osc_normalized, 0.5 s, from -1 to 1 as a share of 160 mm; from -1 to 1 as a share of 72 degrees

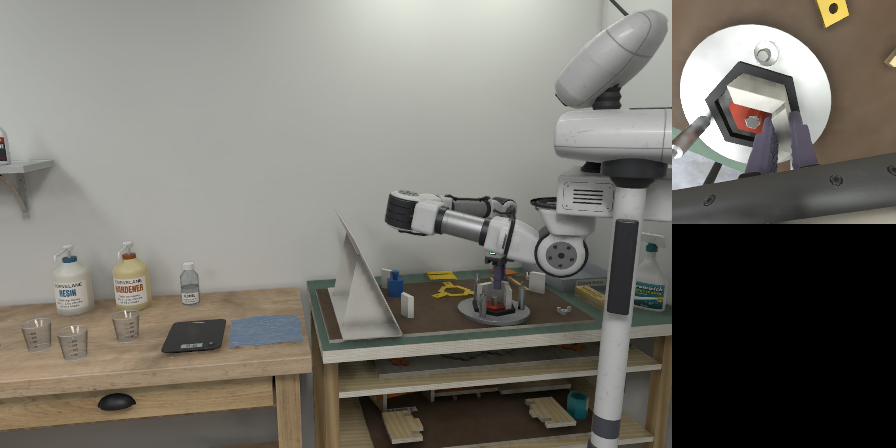R 435 -293 914, 0 -1 -100, -13 -99 1, 14. Base. Camera 89 1214 1416, 50 -84 -21, -86 -51 -3

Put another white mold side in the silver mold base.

[0.000, 0.000, -0.046, 0.000, 0.000, 0.000, 0.81, 0.000, 0.000, 0.000]
